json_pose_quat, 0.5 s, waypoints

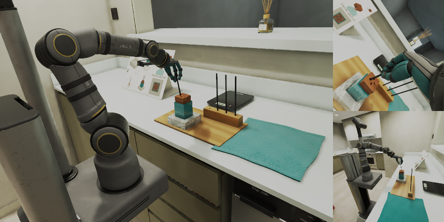R 463 116 1129, 27 -3 -96, 95 14 27, 5, tips 12 31 104, 18 47 105, 3 50 105. Base. Camera -208 -547 1416, 61 67 -42, 71 -70 -9
{"arm": {"position": [0.463, 0.116, 1.129], "rotation": [0.116, 0.651, 0.746, 0.078], "gripper": 0.005, "thumb": [0.012, 0.031, 0.104], "index": [0.018, 0.047, 0.105], "middle": [0.003, 0.050, 0.105]}, "base": [0.000, 0.000, 0.000]}

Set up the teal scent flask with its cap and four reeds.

{"arm": {"position": [0.461, 0.116, 1.137], "gripper": 0.015, "thumb": [0.012, 0.026, 0.104], "index": [0.018, 0.053, 0.105], "middle": [0.003, 0.054, 0.106]}}
